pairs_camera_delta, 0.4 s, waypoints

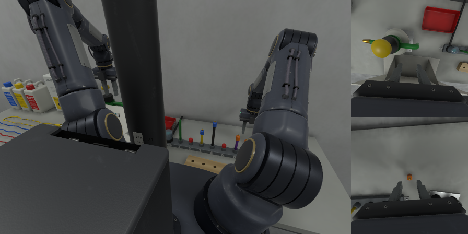R 371 76 889, 3 85 53, 96 12 -24, 39. L -309 -117 844, 3 85 52, 96 11 -24, 39. Base. Camera 613, -3 -85 -52

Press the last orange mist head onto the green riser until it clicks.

R: position x=+1 y=+11 z=+8 rotation rx=-0.1 ry=+0.0 rz=+0.0 | base forward=+0 left=+0 turn_left=+0.0
